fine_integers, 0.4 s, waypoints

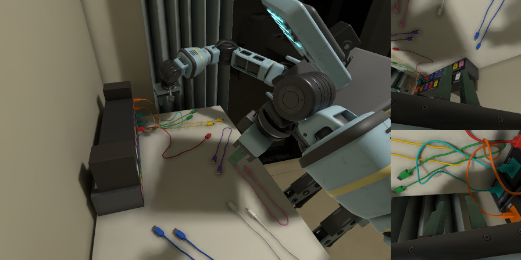R 571 -503 918, 12 -46 -88, 97 24 0, 35. L 488 159 1092, 30 -41 -86, 80 60 -1, 14. Base. Camera 668 521 1433, -19 -81 -56, -97 25 -2
57067,-50274,91795,16779,21417,-4194,3471,48804,15855,109189,11908,23707,-3294,1445,0,0,0

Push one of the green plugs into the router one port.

52993,-50479,90264,21910,16943,-5642,3471,48786,15874,109180,11908,23721,-3304,1445,21,1,6
